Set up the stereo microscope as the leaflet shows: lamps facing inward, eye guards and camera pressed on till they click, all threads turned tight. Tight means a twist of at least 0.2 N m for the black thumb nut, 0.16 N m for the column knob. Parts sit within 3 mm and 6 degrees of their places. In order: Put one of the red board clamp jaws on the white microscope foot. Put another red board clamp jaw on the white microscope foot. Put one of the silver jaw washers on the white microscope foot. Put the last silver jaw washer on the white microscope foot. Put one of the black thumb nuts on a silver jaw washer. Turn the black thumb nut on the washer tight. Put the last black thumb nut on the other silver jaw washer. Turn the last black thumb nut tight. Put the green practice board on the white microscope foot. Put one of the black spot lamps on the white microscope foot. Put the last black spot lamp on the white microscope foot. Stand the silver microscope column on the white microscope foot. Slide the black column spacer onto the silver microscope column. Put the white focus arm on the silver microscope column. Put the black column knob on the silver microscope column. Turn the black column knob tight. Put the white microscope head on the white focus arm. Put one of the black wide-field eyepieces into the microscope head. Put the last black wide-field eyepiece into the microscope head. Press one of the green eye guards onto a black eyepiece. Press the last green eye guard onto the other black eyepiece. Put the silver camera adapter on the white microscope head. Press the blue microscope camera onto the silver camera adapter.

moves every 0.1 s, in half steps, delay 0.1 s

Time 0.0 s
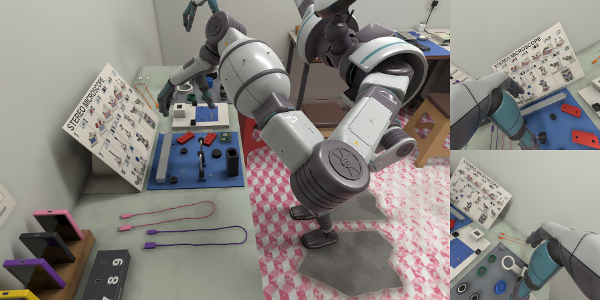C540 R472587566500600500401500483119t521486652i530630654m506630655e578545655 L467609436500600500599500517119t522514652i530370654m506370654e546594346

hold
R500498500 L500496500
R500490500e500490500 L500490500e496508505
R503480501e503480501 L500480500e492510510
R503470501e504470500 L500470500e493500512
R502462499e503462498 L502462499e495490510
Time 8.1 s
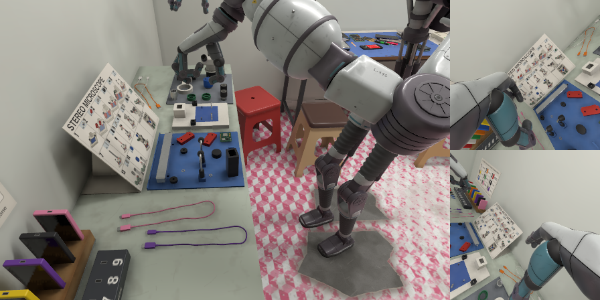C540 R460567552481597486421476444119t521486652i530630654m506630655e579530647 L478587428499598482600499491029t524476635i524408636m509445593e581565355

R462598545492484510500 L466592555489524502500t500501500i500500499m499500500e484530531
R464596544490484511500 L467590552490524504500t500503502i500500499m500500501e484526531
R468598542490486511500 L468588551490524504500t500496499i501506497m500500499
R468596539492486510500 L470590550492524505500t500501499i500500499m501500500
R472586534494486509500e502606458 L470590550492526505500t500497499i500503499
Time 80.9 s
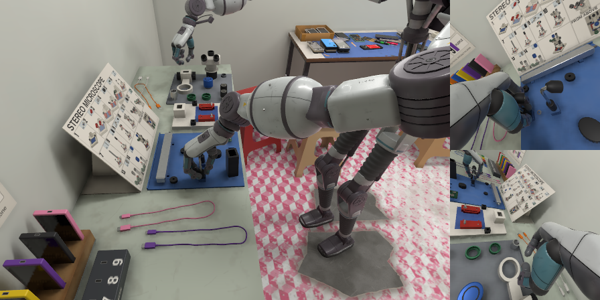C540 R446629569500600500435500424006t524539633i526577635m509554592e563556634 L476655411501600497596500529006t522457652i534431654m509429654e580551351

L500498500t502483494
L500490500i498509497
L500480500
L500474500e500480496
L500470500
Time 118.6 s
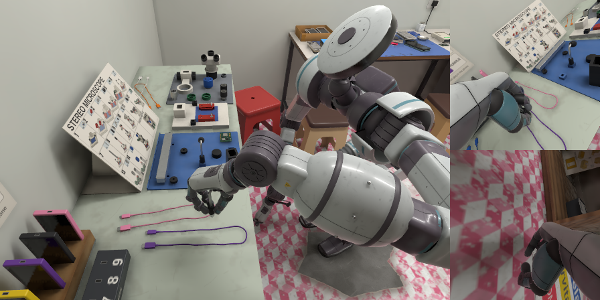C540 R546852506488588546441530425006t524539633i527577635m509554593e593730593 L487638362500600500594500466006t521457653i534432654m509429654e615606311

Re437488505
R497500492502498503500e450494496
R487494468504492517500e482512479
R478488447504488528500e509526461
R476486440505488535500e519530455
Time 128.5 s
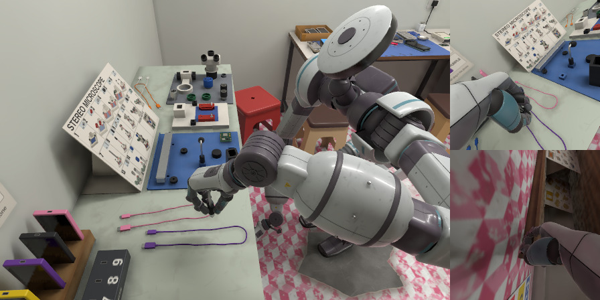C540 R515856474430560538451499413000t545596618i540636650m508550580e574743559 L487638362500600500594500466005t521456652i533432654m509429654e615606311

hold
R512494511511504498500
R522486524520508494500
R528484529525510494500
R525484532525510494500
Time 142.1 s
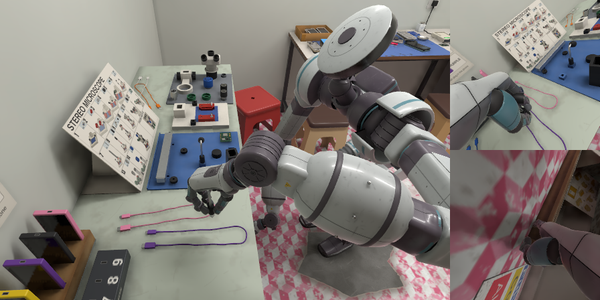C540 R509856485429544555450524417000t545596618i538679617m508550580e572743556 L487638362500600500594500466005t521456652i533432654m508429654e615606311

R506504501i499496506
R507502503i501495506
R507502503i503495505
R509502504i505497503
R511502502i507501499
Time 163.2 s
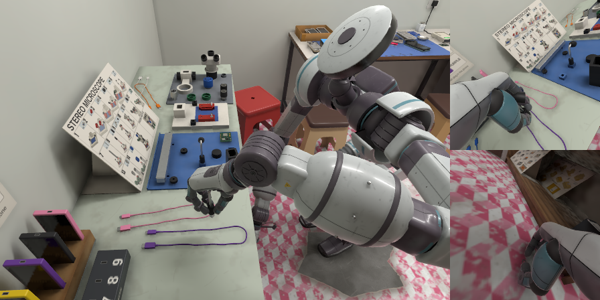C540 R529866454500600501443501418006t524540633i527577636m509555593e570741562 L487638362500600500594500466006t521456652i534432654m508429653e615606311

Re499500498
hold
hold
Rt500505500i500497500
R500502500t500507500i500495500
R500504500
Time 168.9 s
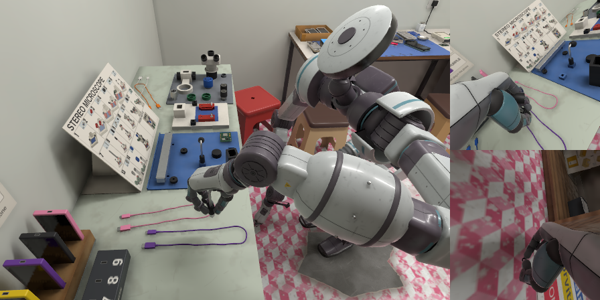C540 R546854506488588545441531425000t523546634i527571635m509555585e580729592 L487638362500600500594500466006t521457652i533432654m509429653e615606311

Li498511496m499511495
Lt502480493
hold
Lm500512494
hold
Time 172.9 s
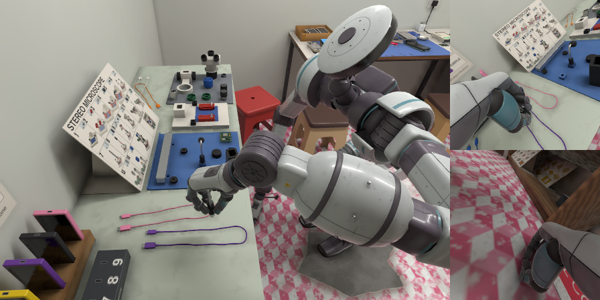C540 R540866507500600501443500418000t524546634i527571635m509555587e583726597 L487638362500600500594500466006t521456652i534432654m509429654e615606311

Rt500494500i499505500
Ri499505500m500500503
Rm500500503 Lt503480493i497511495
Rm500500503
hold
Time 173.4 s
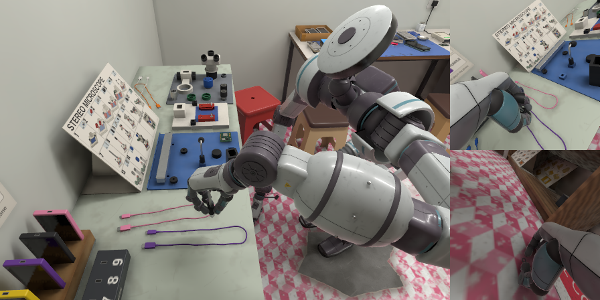C540 R540866507500600501443500418006t524540633i526577635m509555590e583726597 L487638362500600500594500466006t521456652i534432654m509429654e615606311

hold
Rm500500501 Lt503479492i497512495
hold
Lt503478492
R502500499 Lt503477492m499513494
R505500497 Li497513495
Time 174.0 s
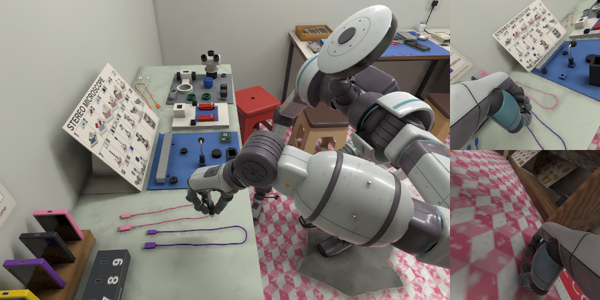C540 R540866507500600501443500418006t524539634i526577635m509555593e583726597 L487638362500600500594500466006t521456652i533432654m509429654e615606311

R506500494 Lt503477491m499513493
R504500495
R502500496
hold
hold
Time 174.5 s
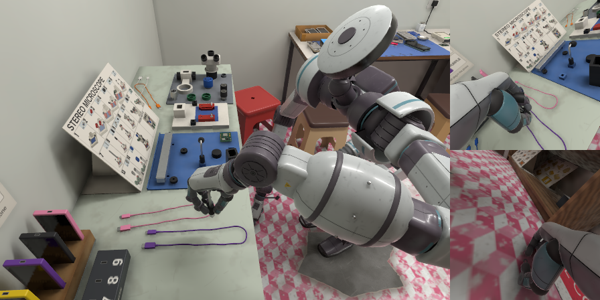C540 R541866506500600501443500418007t524539634i526578635m509555593e584726597 L487638362500600500594500466006t521456652i533432654m509429654e615606311

hold
Rt500504500i500497500
R502502499t501505500i501495500
Rt500505500
Rt500503500i500495500
Rt500503500i500495501
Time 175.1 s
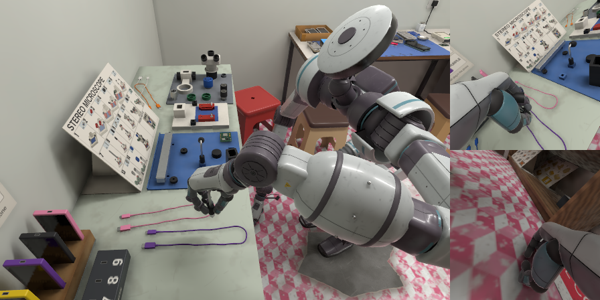C540 R541866506500600501443500418000t524544634i527573635m509555593e584726597 L487638362500600500594500466006t521456652i533432654m509429654e615606311

Rt500503499i500495500
Rt500499499i500499500
Rt500501498i500498498m500500498
Rm500500496
Rt500503499
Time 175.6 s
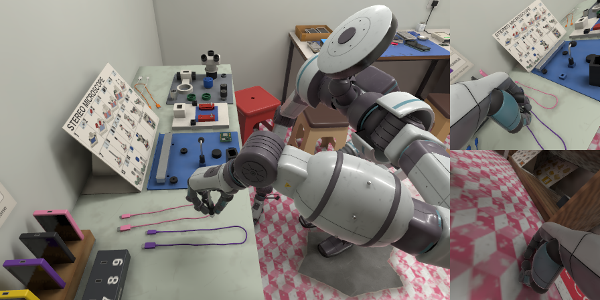C540 R541866506500600501443500418000t524544633i527570635m509555592e584726597 L487638362500600500594500466006t521456652i533432654m509429654e615606311

Rm500500496
Rm500500497
Rm500500497
hold
hold
R499498498
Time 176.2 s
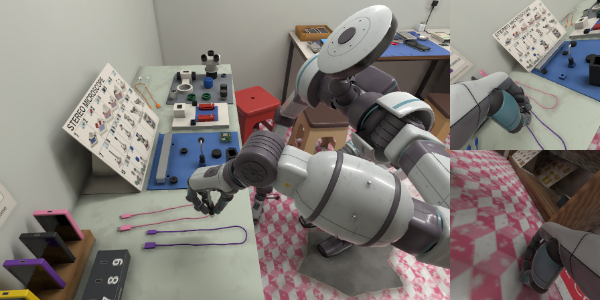C540 R541866506500600501443500418000t524544633i527571635m509555586e584726597 L487638362500600500594500466006t521456652i533432654m509429654e615606311

R499496498
R500494500
R500494500
R500492500
R498490501
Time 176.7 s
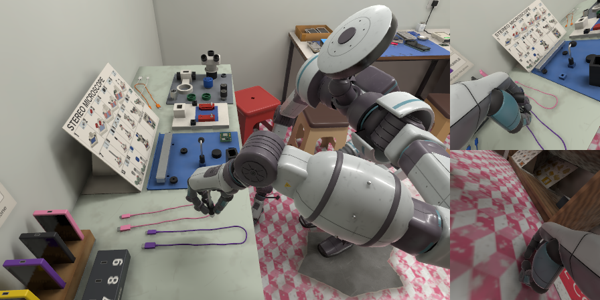C540 R541865506500600501443500418000t524544633i527571635m509555586e583725598 L487638362500600500594500466006t521456652i533432654m509429654e615606311

R499488503
R500488500
hold
R500498500
hold
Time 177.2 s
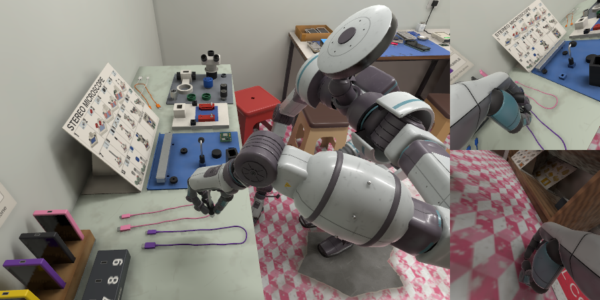C540 R541863506500600501443500418000t524544633i527571635m509555586e583724599 L487638362500600500594500466006t521456652i533432654m509429654e615606311

hold
R503496498508500502500
R506490498517500504500
R508488497519500504500
R509490499519500504500e480496499
R508488497518500505500
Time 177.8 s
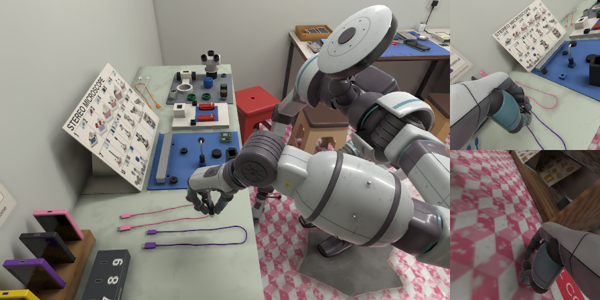C540 R542861506498599510443507418000t524545633i527571635m509555586e581724600 L487638362500600500594500466006t521456652i533432654m509429654e615606311

R506488498518500505500
R509490499519498504500
R506490498519498504500
R508488497519500504500
R508488497519500504500
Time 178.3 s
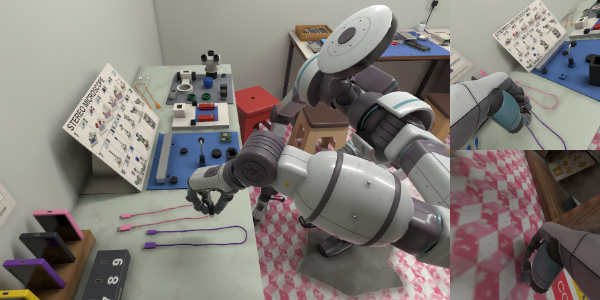C540 R544858507493596526443517420000t524545633i527571635m509555586e578724598 L487638362500600500594500466006t521456652i533432654m509429654e615606311

R507490496519500504500
R508492497519500504500
R509490499518500505500
R507490500518500505500e498512485
R505494497
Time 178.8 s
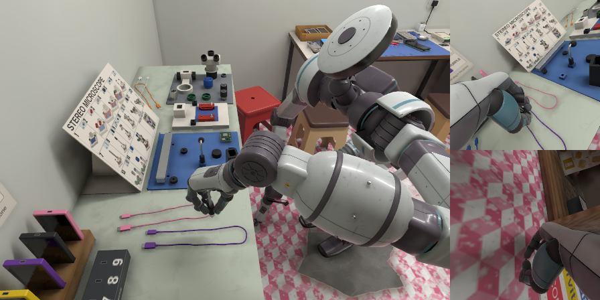C540 R546855507489590543441529424000t524545633i527571635m509555586e579728594 L487638362500600500594500466006t521456652i533432654m509429654e615606311

R501498497506500501500
hold
hold
R490506499491500496500
R480510499482500495500 Lt502478492i498513495m499514493
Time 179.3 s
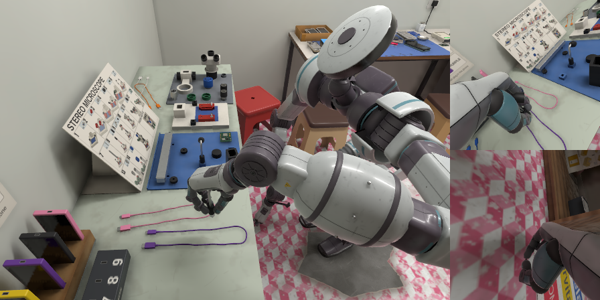C540 R546854507488588547441531426000t524545633i527571635m509555586e578728593 L487638362500600500594500466006t521456652i533432654m509429654e615606311

R473512503478500495500
R476514499475500495500
R474514500475500495500
R474514500477502493500
R475514502477502493500
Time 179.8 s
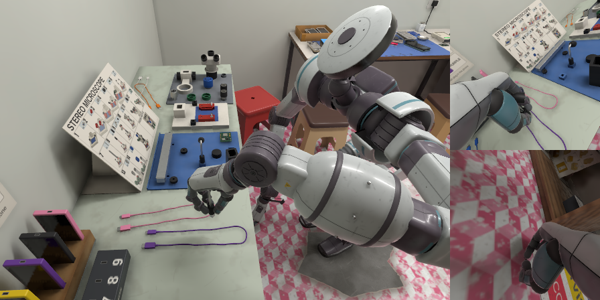C540 R540858506492595529442520421000t524545633i527571635m509555585e576725596 L487638362500600500594500466005t521456652i534432654m509429654e615607311

R476514499477500493500
R477514501475500495500
R476516499475500495500
R479518501480500494500
R485516498483500496500
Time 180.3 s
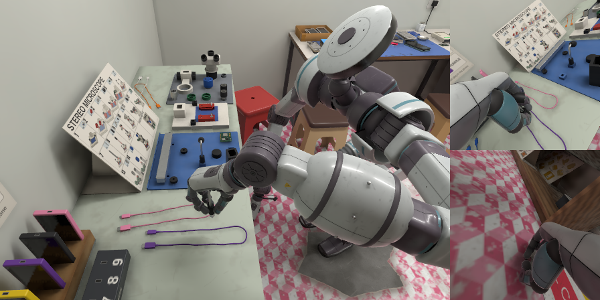C540 R534862505498600507443505418000t524545633i527571635m509555585e575724597 L487638362500600500594500466005t521456652i534432654m509429654e615607311

R495514496489500498500
R504512495
R506510494
R508512497t501502499
hold
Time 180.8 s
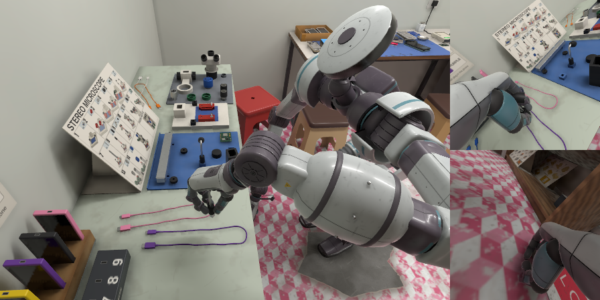C540 R533866503500600501443501418000t524545633i527571635m509555585e577727595 L487638362500600500594500466005t521456652i534432654m509429654e615606311

R502502499
hold
hold
Ri500498500
Rt500501500i500499500
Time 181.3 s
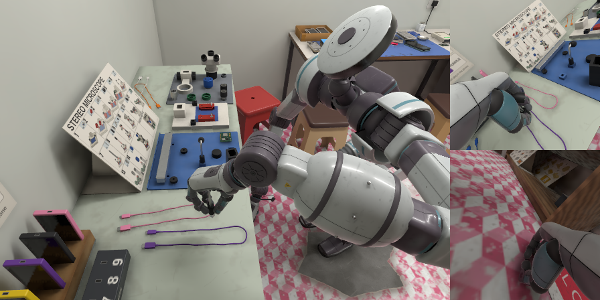C540 R534866503500600501443501418000t524544633i527570635m509555585e577727594 L487638362500600500594500466005t521456652i534432654m509429654e615606311

Rt500499500i500501500
hold
Rt500498500i500502500
hold
Rt500497500i499504500
Rt500497500i499505500
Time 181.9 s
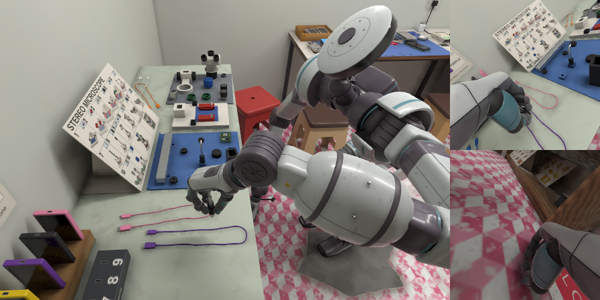C540 R534866503500600501443501418000t524542633i527572635m509555585e577727594 L487638362500600500594500466005t521456652i534432654m509429654e615606311

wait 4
Ri500500501
hold
hold
R498500501
R497500502i500499500
hold
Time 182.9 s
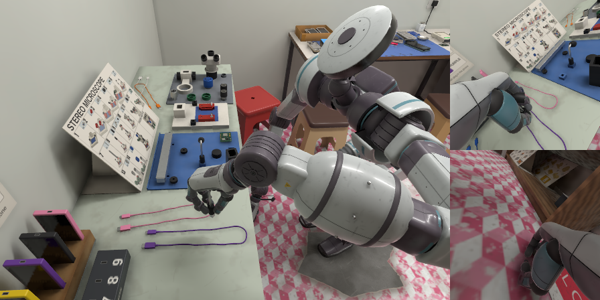C540 R534866503500600501443501418005t524540633i527576635m509555585e577727594 L487638362500600500594500466005t521456652i534432654m509429654e615606311

hold
R500502500
R500504500
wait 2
Rt500502500m500500507
Rt500505500i500496501
hold
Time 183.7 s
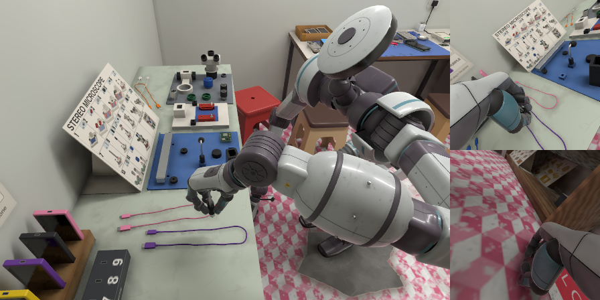C540 R533866503500600501443501418004t524540633i527575634m509554589e577727594 L487638362500600500594500466005t521456652i534432654m509429654e615606311

Rt500505500
Rt500504500i500495500
hold
Rt500499499i500499500
Rt501502498i501498499m500500498
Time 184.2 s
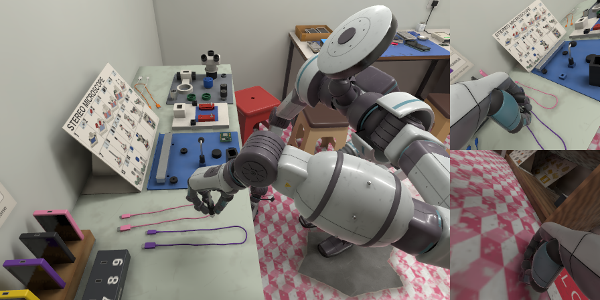C540 R533866503500600500443500418000t524545634i527571636m509555592e577727594 L487638362500600500594500466005t521456652i534432654m509429654e615606311

Rm500499496
hold
Rm500500496
Rm500500496
Rm500500496
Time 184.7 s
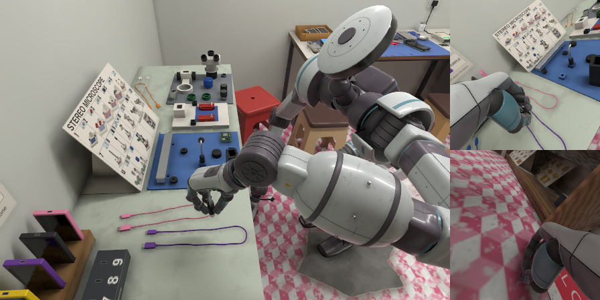C540 R533866503500600501443500418000t524545633i528571635m509554586e577727594 L487638362500600500594500466005t521456652i534432654m509429654e615606311

hold
Lt503477492
Ri500497499m500501499
hold
hold
R503502501
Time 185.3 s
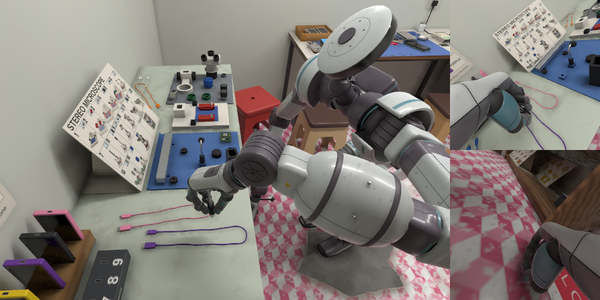C540 R533866503500600501443500418000t524545633i527571635m509555583e577727594 L487638362500600500594500466005t521456652i534432654m509429654e615606311

R503498501
R501496502
R500494500
R500492500i500498499
R501488502m500500501
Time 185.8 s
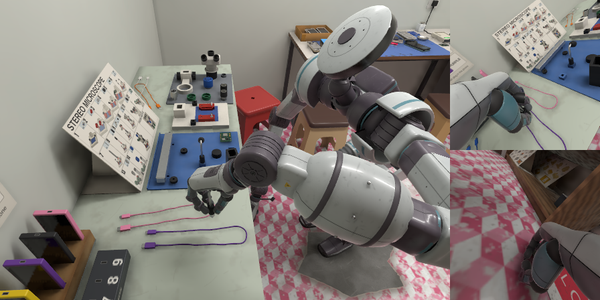C540 R533865503500600501443501418000t524545633i527571635m509555583e577726595 L487638362500600500594500466005t521456652i534432654m509429654e615606311

R504484502504500502500
R507484500508500502500e492490510
R512486500514500503500e490492506
R514488500515500505500e493494504
R518490503517500504500
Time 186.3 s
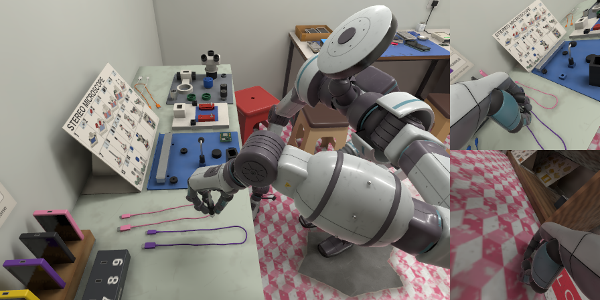C540 R534862504499600506443504418000t524545633i527571635m509555584e575724597 L487638362500600500594500466005t521456652i534432654m509429654e615606311

R515490502517500504500
R515490502518500505500
R518490503518500505500
R517490501518500505500
R515490502519498504500
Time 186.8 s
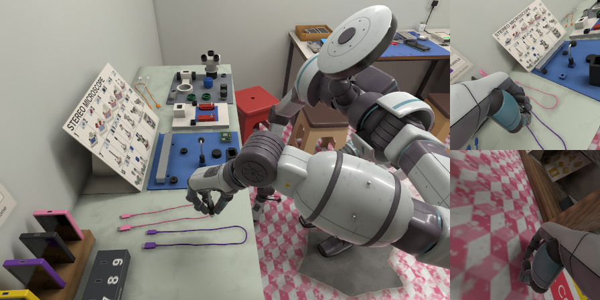C540 R539859505494598521442514420000t524545633i527571635m509555584e576724597 L487638362500600500594500466005t521456652i534432654m509429654e615606311

R517490501518498503500
R517490501517500504500
R517490501518500505500
R517490501518500505500
R515492502518500505500
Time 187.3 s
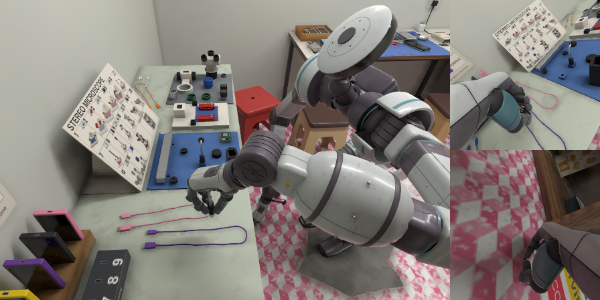C540 R543856506490593536442524422000t524545633i527571635m509555584e577726595 L487638362500600500594500466005t521456652i534432654m509429654e615606311

R515492502517500504500e501510487
R510494501511500502500
hold
hold
R500500500
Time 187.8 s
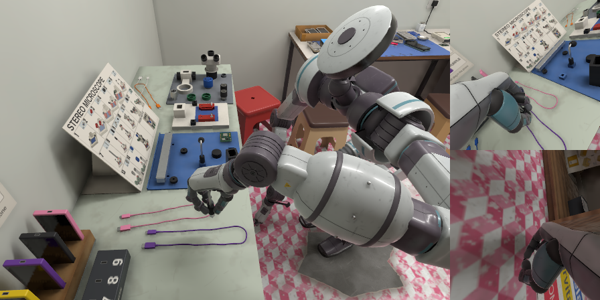C540 R546854507488588546441531425000t524545633i527571635m509555584e578728593 L487638362500600500594500466005t521456652i534432654m509429654e615606311

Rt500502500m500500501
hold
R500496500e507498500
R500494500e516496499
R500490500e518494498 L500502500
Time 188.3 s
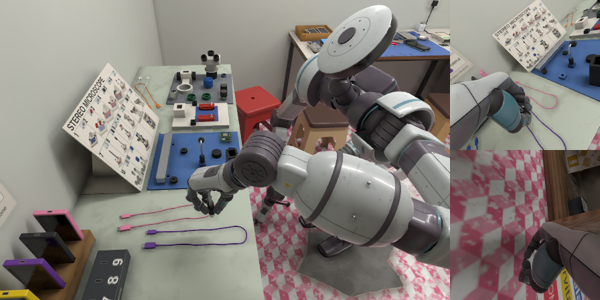C540 R546854507488588546441531425000t524545634i527571635m509555585e579728593 L487638362500600500594500466005t521456652i534432654m509429654e615606311

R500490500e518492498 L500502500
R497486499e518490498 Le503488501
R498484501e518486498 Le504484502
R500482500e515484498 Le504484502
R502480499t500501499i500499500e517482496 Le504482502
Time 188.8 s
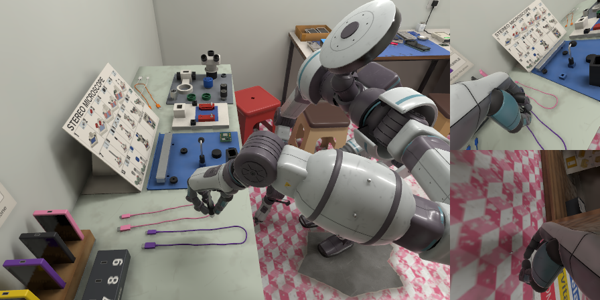C540 R546850507488588546441531426000t524547633i527569635m509555585e583725593 L487638362500600500594500466005t521456652i534432654m509429654e615603311

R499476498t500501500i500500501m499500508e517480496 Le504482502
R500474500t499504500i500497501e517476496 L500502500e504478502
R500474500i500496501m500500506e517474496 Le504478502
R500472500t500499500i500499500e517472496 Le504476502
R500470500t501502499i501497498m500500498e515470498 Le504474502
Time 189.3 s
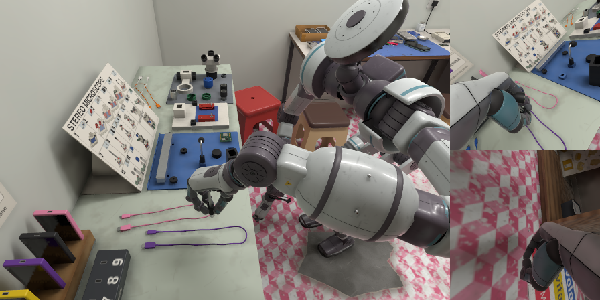C540 R546843507488588546441531425000t524549633i527567636m509554593e588718592 L487638362500600500594500466005t521456652i534432654m509429654e617597312

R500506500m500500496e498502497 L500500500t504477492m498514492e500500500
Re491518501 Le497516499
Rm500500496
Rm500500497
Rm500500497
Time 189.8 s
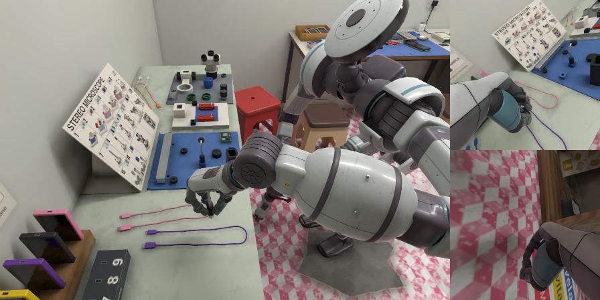C540 R545843507488588546441531425000t524549633i528566635m509555587e588719592 L487638362500600500594500466004t522456652i534432654m507430653e616597312

R499502498
R485508488492500498500t500499500i499501500m500500501
R472514478485500495500t500494500i499507500m500500505
R465518475482500495500t500490500i499510500m500500503
R464518473481500496500i499509500m500500503
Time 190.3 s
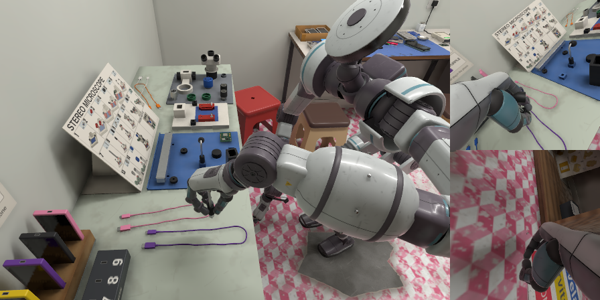C540 R542846504490591540442527423000t524546633i527570635m509554589e586719591 L487638362500600500594500466004t522456652i534432654m507430653e617597312

R464518473481500496500m500500503 Li496514494m501513494
R464518473481500496500
R462518474480500494500m500500502
R465520475480500494500
R465520475481502496500
